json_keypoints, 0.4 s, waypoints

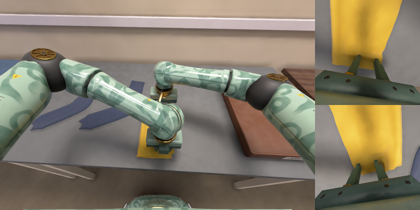R 522 -27 15, 0 0 -100, 6 100 0, 39. L 331 -21 15, 0 0 -100, -5 -100 0, 39. Base. Head 0 52. Camera 174 0 487, 62 0 -79, 0 -100 0
{"right": {"points": [521.8, -26.8, 135.5, 520.4, -56.0, 15.4, 524.0, 3.0, 15.5]}, "left": {"points": [331.0, -21.2, 135.3, 329.2, -50.6, 15.3, 332.4, 8.1, 15.3]}, "base": [0.0, 0.0, 0.000], "head": [0.000, 0.906]}

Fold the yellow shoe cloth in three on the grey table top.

{"right": {"points": [526.3, -24.2, 158.0, 524.4, -54.2, 38.0, 528.1, 6.2, 38.1]}, "left": {"points": [330.6, -16.6, 158.8, 328.7, -46.5, 38.8, 331.9, 13.4, 38.8]}, "head": [0.002, 0.908]}
